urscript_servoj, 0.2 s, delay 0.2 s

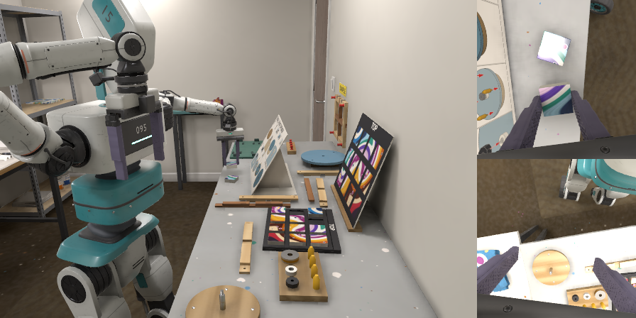R joints -19 133 58 116 -41 95 -123, 306 -212 368, 0 0 -100, 0 100 0, 128. L joints 87 125 -99 91 -89 78 -96, 120 692 65, 0 1 -100, -88 -47 -1, 50. Torso joints 394. Base. Camera 832 -865 633, -38 87 -31, 92 39 -4
servoj([-0.3391, 2.3244, 1.0111, 2.0203, -0.7076, 1.6561, -2.1403]) # right
rq_move(0) # right
servoj([1.5201, 2.1834, -1.7311, 1.5876, -1.5518, 1.3605, -1.6842]) # left
rq_move(155) # left
set_torso([0.394])
set_base([0.000, 0.000, 0.0000])

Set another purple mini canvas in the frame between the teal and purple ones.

servoj([-0.3383, 2.3259, 1.0126, 2.0144, -0.7052, 1.6603, -2.1427]) # right
servoj([1.4735, 2.1913, -1.6362, 1.9515, -1.5791, 1.4143, -1.5770]) # left
rq_move(167) # left
set_torso([0.392])
